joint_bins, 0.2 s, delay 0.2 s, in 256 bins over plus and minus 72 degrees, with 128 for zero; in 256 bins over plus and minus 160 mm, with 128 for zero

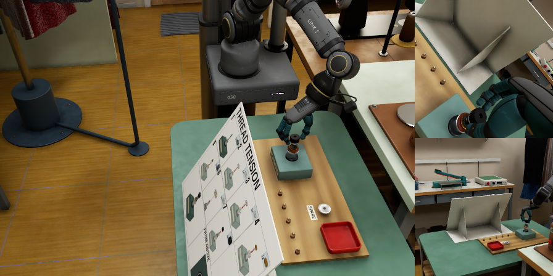R joints -16 31 7 86 -40 77 118, 514 67 122, 0 2 -100, 15 -99 -2, 30, tips 13 18 105, 20 60 106, 6 61 105. Torso joints 491. Base. Camera 1277 -230 840, -74 7 -67, 11 99 -2

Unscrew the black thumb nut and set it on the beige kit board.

130 138 125 111 140 142 145 96 128 128 128 128 128 128 128 128 128 128 128 128 128
